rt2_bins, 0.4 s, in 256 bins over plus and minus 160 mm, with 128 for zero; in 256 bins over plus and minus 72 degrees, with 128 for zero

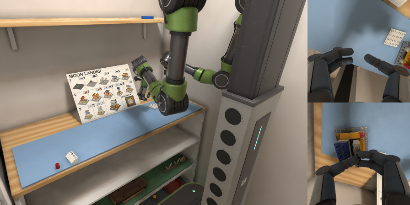R 481 -153 124, 0 -2 -100, -45 89 -2, 0, tips 0 -9 129, 12 8 131, -12 7 131. L 444 79 130, 0 3 -100, 34 -94 -3, 23, tips 0 21 129, 12 -19 130, -12 -19 130. Base. Camera -396 727 626, 69 -58 -44, -63 -77 3

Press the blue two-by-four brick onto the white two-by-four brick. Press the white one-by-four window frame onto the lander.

0 128 128 127 128 128 128 255 128 128 129 128 128 128 128 128 129 108 222 128 131 129 139 208 128 128 128 128 128 128 128 128 128 128 128 128
